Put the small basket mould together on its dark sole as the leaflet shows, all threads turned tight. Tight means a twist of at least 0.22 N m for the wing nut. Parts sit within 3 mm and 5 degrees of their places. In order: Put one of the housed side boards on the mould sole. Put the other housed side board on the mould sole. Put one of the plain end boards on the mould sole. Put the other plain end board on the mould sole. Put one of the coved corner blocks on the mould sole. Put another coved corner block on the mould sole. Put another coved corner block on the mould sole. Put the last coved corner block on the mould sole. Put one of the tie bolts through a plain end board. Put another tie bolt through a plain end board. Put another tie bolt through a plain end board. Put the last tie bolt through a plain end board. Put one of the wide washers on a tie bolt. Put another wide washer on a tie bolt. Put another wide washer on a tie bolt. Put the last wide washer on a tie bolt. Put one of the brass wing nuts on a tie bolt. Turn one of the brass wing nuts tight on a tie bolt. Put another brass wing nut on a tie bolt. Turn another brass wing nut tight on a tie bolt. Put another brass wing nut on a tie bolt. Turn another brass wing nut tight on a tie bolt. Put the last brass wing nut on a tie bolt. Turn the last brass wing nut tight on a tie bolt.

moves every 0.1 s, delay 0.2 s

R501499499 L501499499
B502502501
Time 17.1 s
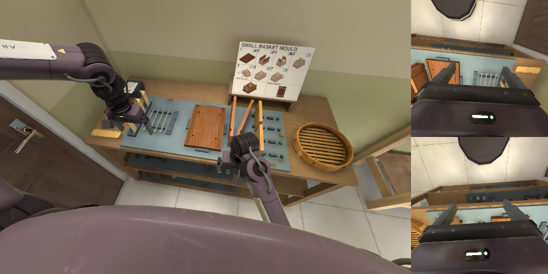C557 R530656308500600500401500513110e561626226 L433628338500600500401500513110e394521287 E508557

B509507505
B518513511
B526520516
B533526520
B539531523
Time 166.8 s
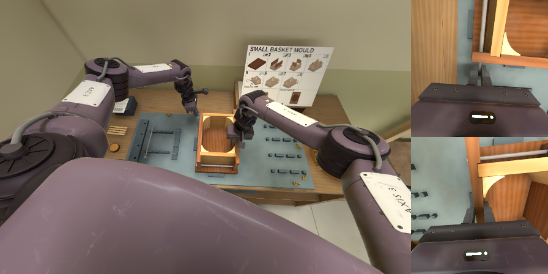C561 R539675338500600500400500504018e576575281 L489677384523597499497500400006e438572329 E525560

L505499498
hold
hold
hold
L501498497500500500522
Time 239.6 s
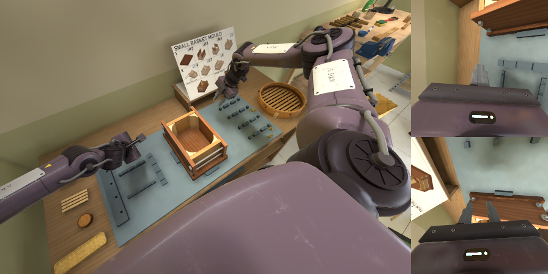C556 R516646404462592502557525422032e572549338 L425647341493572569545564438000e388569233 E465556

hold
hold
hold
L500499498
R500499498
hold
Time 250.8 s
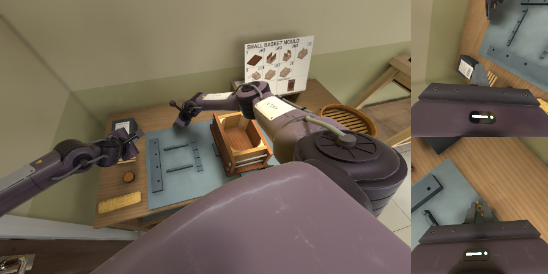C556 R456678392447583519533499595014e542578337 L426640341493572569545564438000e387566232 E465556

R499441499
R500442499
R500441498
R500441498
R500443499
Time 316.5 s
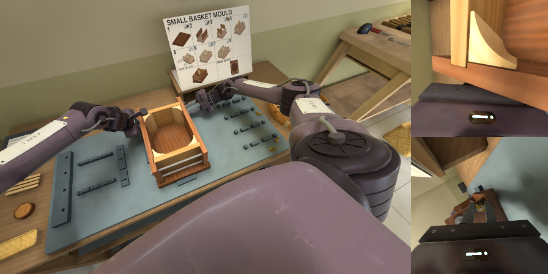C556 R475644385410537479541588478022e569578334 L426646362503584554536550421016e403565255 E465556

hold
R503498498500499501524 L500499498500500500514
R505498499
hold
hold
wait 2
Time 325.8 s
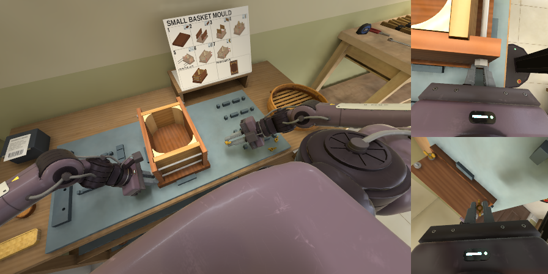C556 R519635329417555495546563437015e617547289 L454647299545587521541500409016e384569223 E465556

R484507488489504502500
R492504495
hold
hold
hold
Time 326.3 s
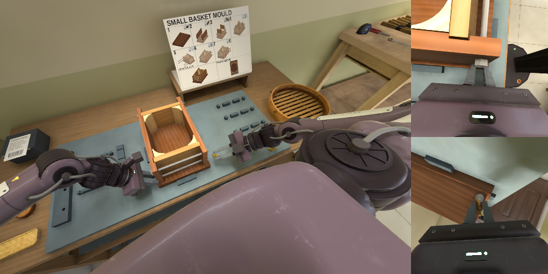C556 R510640321414549490536547420015e615550296 L455646298545587521541500409016e384569223 E465556

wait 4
R496506501
R493513504e491504523
R493514505e489504524
R494511503e492504518
R496506500e495504510
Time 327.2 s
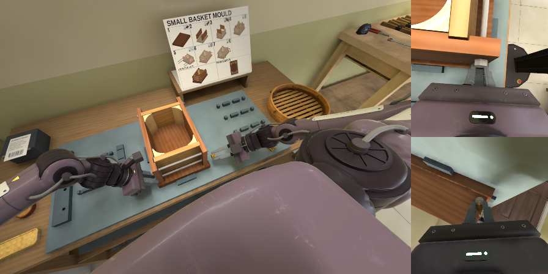C556 R508644323414549490537548420015e612552303 L454647298545587521541500409016e384569223 E465556

R497501498e498502505
R497499497e499501504
R496499497
R495499497
R494499497
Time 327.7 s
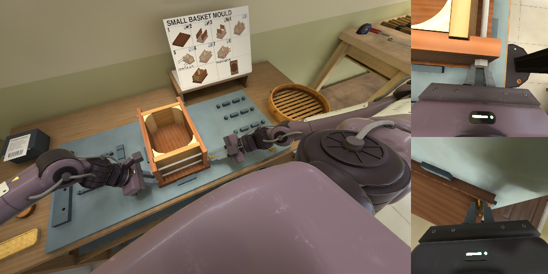C556 R506646323414549490537548420015e610552306 L455646298545587521541500409016e384569223 E465556

R496499497
hold
hold
hold
R498499498
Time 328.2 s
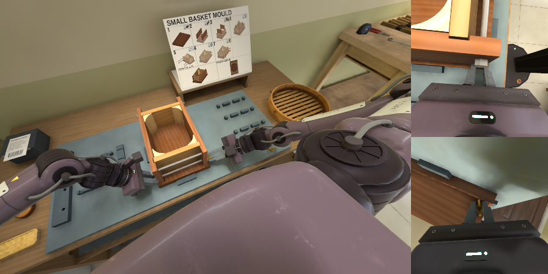C556 R504646322414549490536548420015e610552307 L454646298545587521541500409016e384569223 E465556

R497499497
hold
hold
hold
R498499498499500500531
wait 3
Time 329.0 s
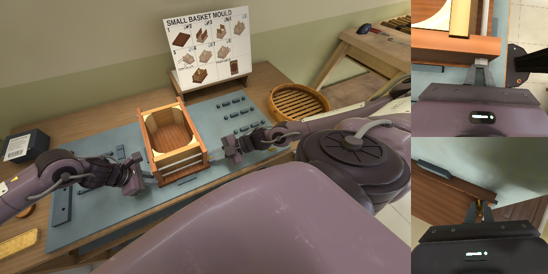C556 R504646322414550490536547419022e610552307 L454646298545587521541500409016e383569223 E465556

hold
hold
R500499499508492502500
R501498498522479507500
R502497499530471511500
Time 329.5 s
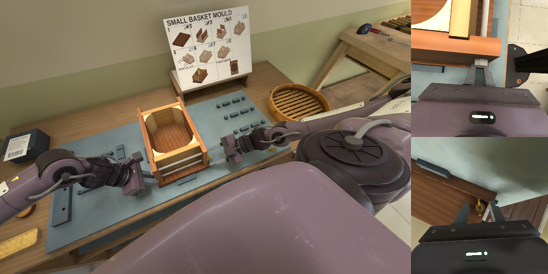C556 R504646322414549488540551424046e609552308 L455646298545587521541500409016e384569223 E465556

R501497499532469513500
R501498498533469514500
R501497496533470514500
R501497496535473515500
R500498498537477516500
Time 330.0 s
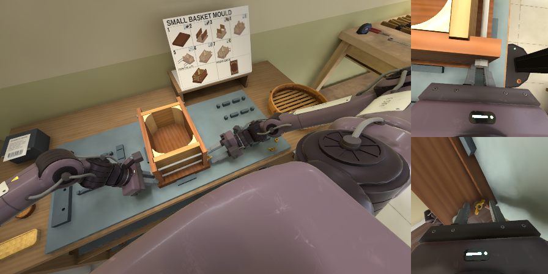C556 R505645321416542466546588494046e605555313 L454646298545587521541500409016e384569223 E465556

R500500498538480516500
R499499499538481516500
R499499499538481517500
R500500498538481517500
R500500498538482517500
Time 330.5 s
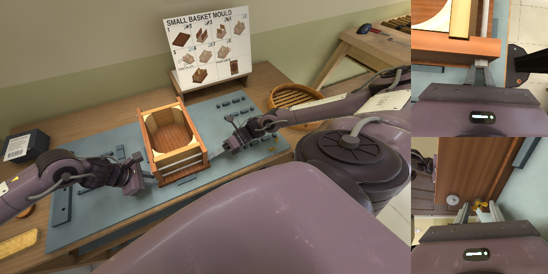C556 R505645321417541462506574567046e605555314 L455646298545587521541500409016e384569223 E465556

R500499499539482517500
R500499499538481517500
R500500499538481517500
R499500499530485513477
R499499499515493506500
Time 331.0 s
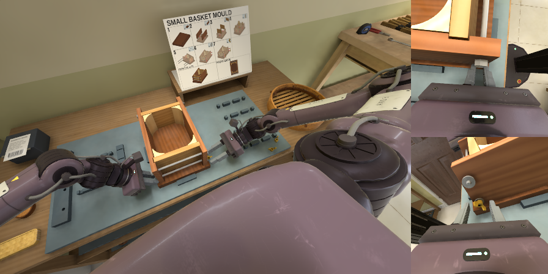C556 R505645321417541462462507592046e605555314 L455646298545587521541500409016e384569223 E465556

hold
hold
R500499499
hold
hold
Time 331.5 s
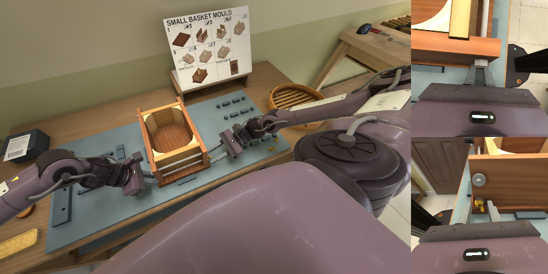C556 R505645321417542463456493590023e605555314 L455646298545587521541500409016e384569223 E465556

hold
R500500499489505495500
R500501499471514487500
R500501499459521482500
R500500499455523480500
R500499498454523479500
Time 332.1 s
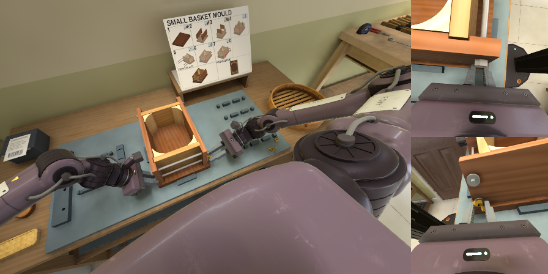C556 R505645321417541462470525592023e604555314 L455646298545587521542500409016e384569223 E465556

R500499498454523479500
R500499499454523480497
R499498499454523480509
R499499499454523480500
R500499498454523480490
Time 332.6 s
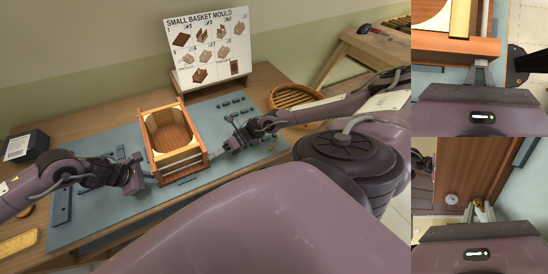C556 R505645321417541462526588539023e604555314 L455646298545587521541500409016e384569223 E465556

R500500499455523478500
R499500499457524475500
R500500498458525473503
R500500496457526474500
R499500496457526477500
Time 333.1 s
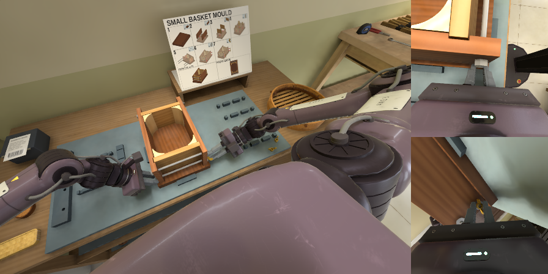C556 R505645322419546464558562448015e605554313 L454646298546587521541500409016e384569223 E465556

R498499496456527480500
R499499498476515489500
R500499499512492505500
R500498499536477517523
R500498499543473522500
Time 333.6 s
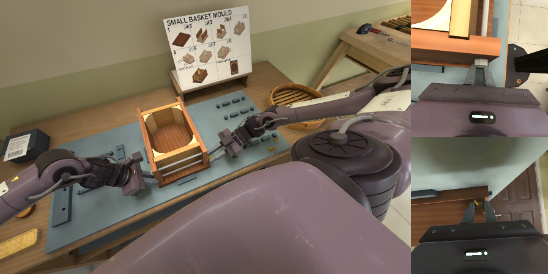C556 R505645321421550464542502409022e605554313 L454646298545587521542500409016e384569223 E465556

R500499499544474525500
R500498499544475527500
R500498498544475526500
R500499498546475523500
R499499498547476521500
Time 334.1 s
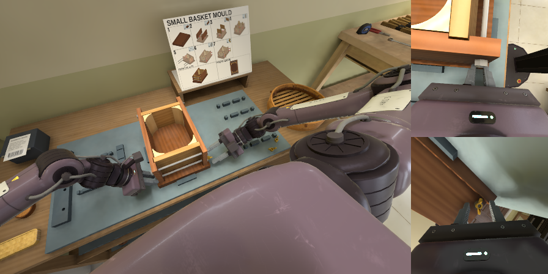C556 R505645321417543463554579471046e605555314 L455646298545587521541500409016e384569223 E465556

R499499498547477521500
R500499499547477521500
R500500497547476521500
R499500498547477520500
R499499499547477520500
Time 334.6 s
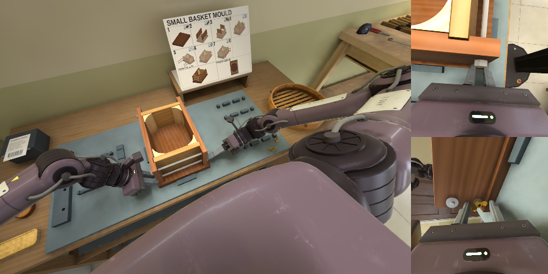C556 R505645321417541462510577563046e605555314 L455646298545587521541500409016e384569223 E465556

R500499499547477521500
R500500499547476521500
R500500499536482516477
R499499499517491508500
hold
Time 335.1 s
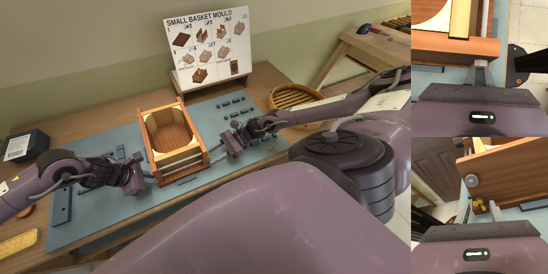C556 R505645321417541462457497590046e605555314 L455646298545587521541500409016e384569223 E465556

R500499499501500500500
hold
hold
R499500499489505495500
R499500499470515487500
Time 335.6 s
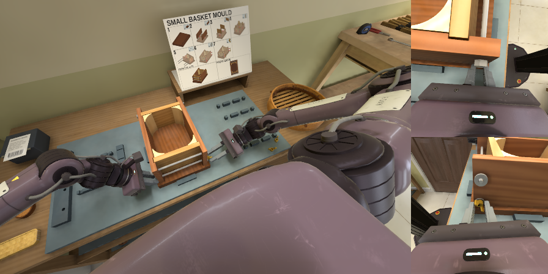C556 R505645321417541462454487588023e605555314 L455646298545587521541500409016e384569223 E465556

R500500499458521481500
R500500498454523479500
R500500498453524479500
R500499499453524479500
R500499499453523479500
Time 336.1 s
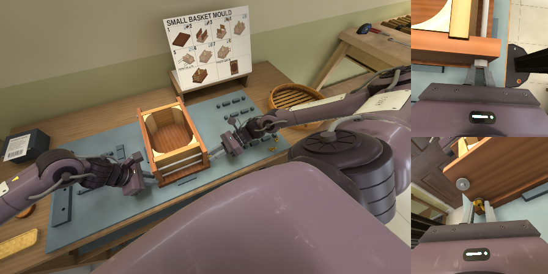C556 R505645321417542462490555583023e604555314 L455646298545587521541500409016e384569223 E465556

R500499499454523479500
R500499498454523479500
R500499499453524479497
R499499499454524478509
R499500499456525475500
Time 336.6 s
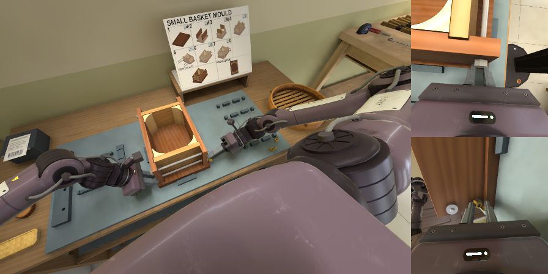C556 R505645321417542462543590505023e605555314 L455646298545587521541500409016e384569223 E465556

R500500498457526474500
R500500498457527475500
R500499498456527477500
R499499499455527479500
R499500499466521484500
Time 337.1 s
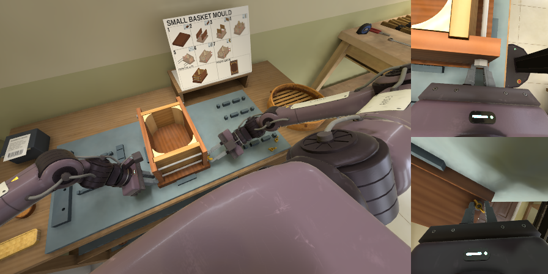C556 R505645321421549464554531422022e605554313 L455646298546587521541500409016e384569223 E465556

R500500499484511492500
R500500499496503498500
hold
R500499499
R500499499510494504524
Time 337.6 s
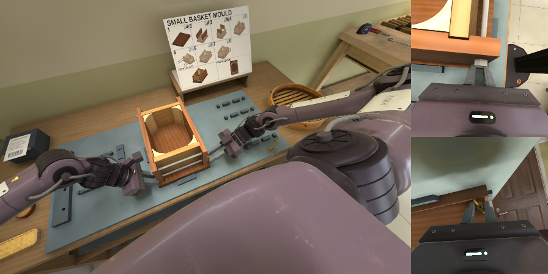C556 R505645321421550464534487407022e605554314 L455646298545587521542500409016e384569223 E465556

R500498499527483512500
R500498499539475518500
R501498499542473521500
R501499499542474524500
R500498499542475526500
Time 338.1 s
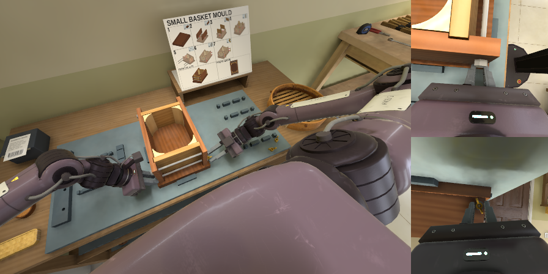C556 R505645321421549464556534424028e605554313 L455646298545587521541500409016e384569223 E465556

R500498499542476525500
R500499498544476523500
R500499498545477521500
R500499498545478520500
R500499499545478520500
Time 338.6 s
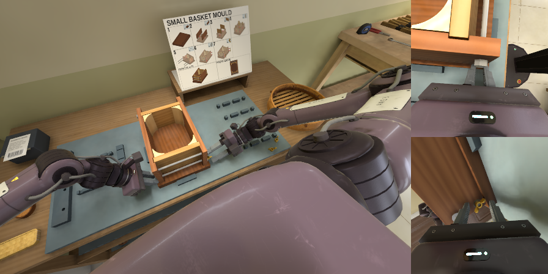C556 R505645321417542462543590505046e605555314 L455646298545587521541500409016e384569223 E465556

R499500499545477521500
R498500499545477520500
R499499498546477520500
R500499498546477520500
R500500498545477520500
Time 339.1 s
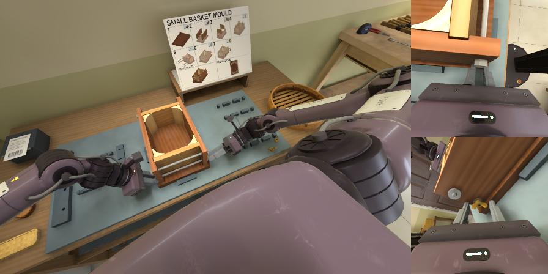C556 R505645321417542462491557582046e605555314 L455646298545587521541500409016e384569223 E465556

R500500499535483516476
R500499499517492508500
hold
hold
hold
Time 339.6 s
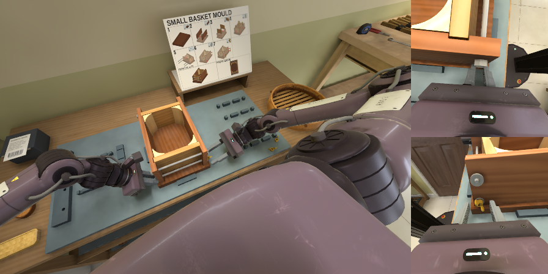C556 R505645321417542462457497590046e605555314 L455646298545587521541500409016e384569223 E465556

hold
R499500499490505495500
R499501499472514487500
R500501499459520482500
R500500499455523480500
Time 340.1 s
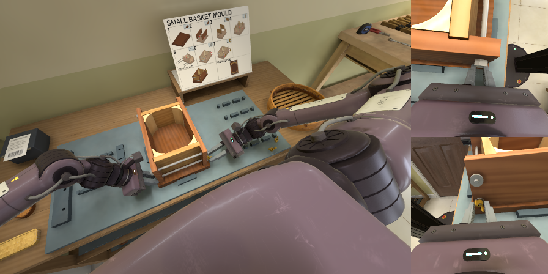C556 R505645321417542462463511592022e604555314 L455646298545587521541500409016e384569223 E465556

R500499498455523479500
R500499498455522480500
R500499499455523480500
R500499499455523480500
R500499499455523480500
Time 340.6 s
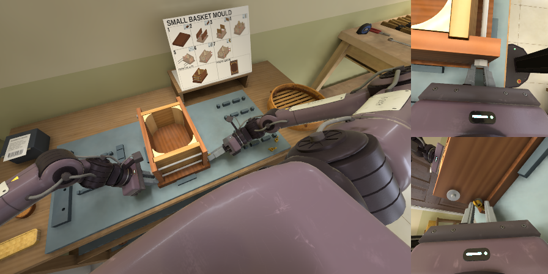C556 R505645321417541462516583554023e604555314 L455646298545587521541500409016e384569223 E465556

R500499499455522479500
R500499499456523478500
R500500499457524475500
R499500498458525474500
R499500498459526475500
